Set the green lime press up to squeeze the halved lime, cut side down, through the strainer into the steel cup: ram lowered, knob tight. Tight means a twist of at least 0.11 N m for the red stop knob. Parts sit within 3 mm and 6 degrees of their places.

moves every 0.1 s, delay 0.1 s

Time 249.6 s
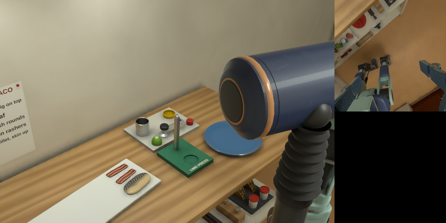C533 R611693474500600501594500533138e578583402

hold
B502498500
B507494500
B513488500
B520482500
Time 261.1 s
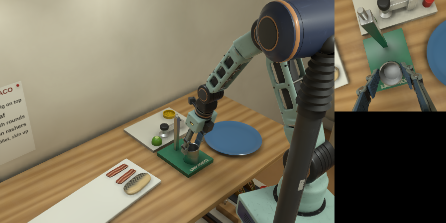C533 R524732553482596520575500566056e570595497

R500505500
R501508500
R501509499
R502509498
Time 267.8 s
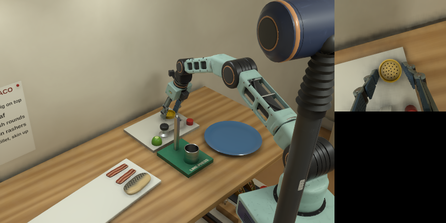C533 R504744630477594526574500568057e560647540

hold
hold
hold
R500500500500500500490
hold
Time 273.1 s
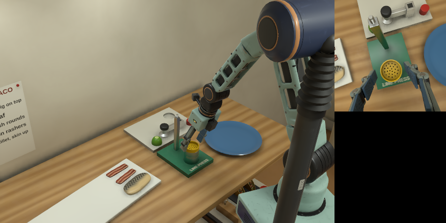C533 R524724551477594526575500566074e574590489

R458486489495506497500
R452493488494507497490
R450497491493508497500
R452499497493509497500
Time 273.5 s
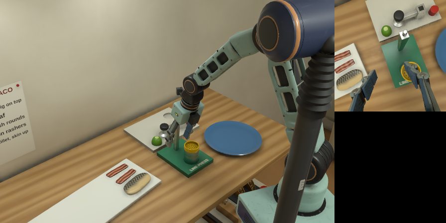C533 R506719546483596521581502559071e563594487

R459500512493509497500
R468501527494509497500
R483501541494509497500
R495501548494509497500
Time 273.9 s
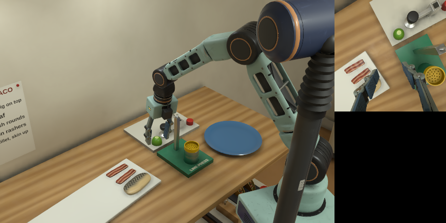C533 R489719556492599511589502545064e550605496

R501505552494509497500
R503513549495508497500
R503525539496507497500
R502532527497506498500
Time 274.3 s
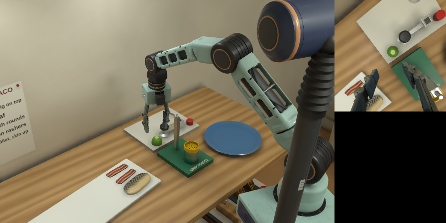C533 R490723574498600504594501535064e544622512

R501528515499504499500
R500519506500502500500
R499509501
hold
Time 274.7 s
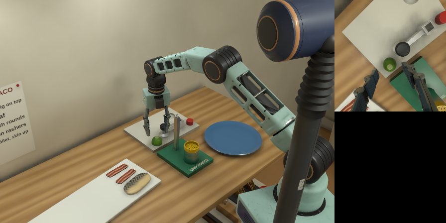C533 R490734580500600501596500529064e541630517

R500500499
hold
R500500500
R500502500
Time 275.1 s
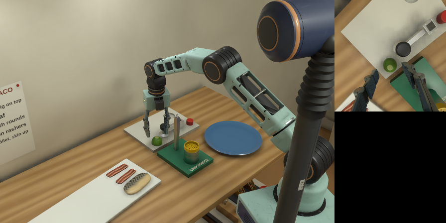C533 R490734580500600501596500530064e541629516

R500508500500499500500
R500515500499499500500
R499518500
R499516500
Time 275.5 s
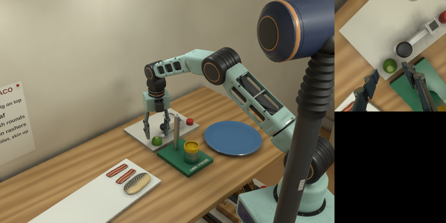C533 R490739580500600500595500530064e541632518

R500509500
hold
hold
R500500500500500501471
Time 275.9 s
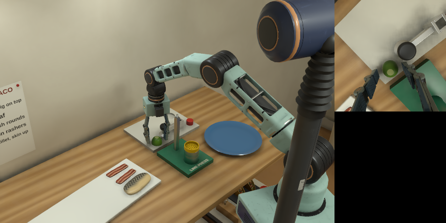C533 R490742580500600500595500530064e540633518

hold
hold
hold
hold
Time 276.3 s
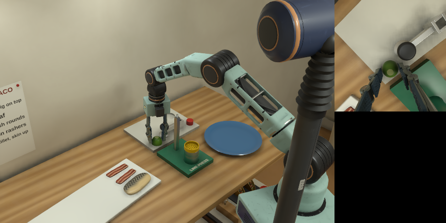C533 R490742580499600500595501530040e541633518

hold
R500500500500500500494
hold
hold
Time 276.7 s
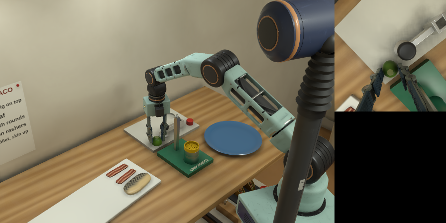C533 R490742580499600500595501530039e541633518

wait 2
R500491500
R500481499
R500467496
R502459491
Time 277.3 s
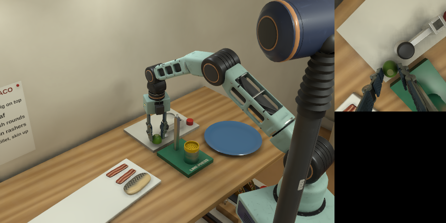C533 R490736579499600500595501530039e542628517

R503457481
R505463470
R508477460e509466468
R513490454
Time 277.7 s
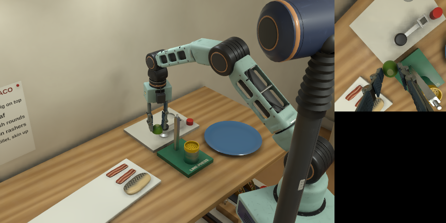C533 R492719570498600501595502530039e547614506

R522498457
R533499466
R543500480
R548500492
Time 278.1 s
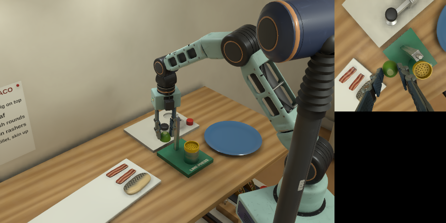C533 R503718553498600501595501530039e556601495

R547502500
R542505503
R528508502
R513509501
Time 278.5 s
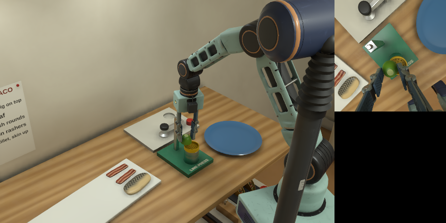C533 R523720553498600500595502530039e564597495

R504506500
hold
hold
R500500500
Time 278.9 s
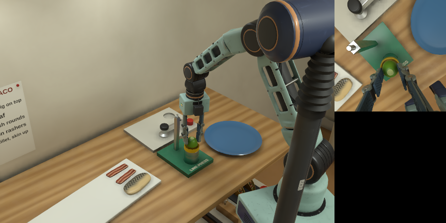C533 R524722553499600500595501530039e564597495

hold
R500502500
R500503500500501500500
R500505500
R500507499
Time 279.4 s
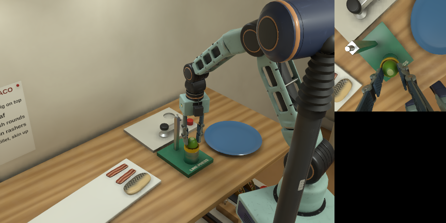C533 R524723553499600500596501529039e563598496

R500508499
R500507500
R500504500
hold
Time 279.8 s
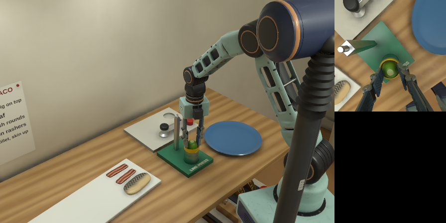C533 R524726552499600500596501529039e562598497

R500501500
hold
R500501500500500500519
hold
hold
